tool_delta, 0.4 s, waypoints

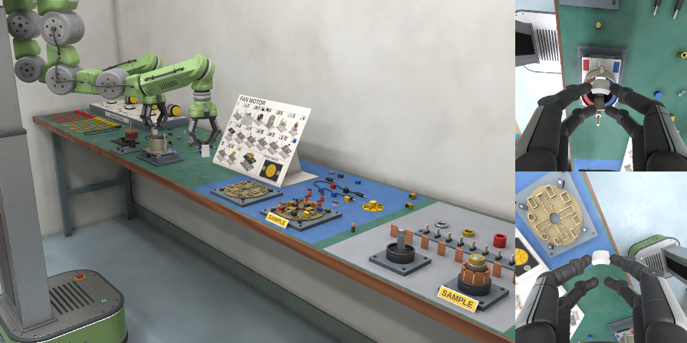R -189 470 1796, 0 100 -1, -96 0 -27, 23, tips 19 -20 147, 18 20 147, -18 11 144, -18 -12 144. L -430 497 2207, 1 100 0, 75 -1 66, 24, tips 19 19 146, 18 -21 147, -18 -15 145, -18 14 145. Base. Camera 641, 0 30 95, 100 2 0

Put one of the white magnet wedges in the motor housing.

R501500500499501500486t500506498i500489496m500500500r500499500 L501499511500500501485t500495498i500507498m500499500r500500500 B500500500
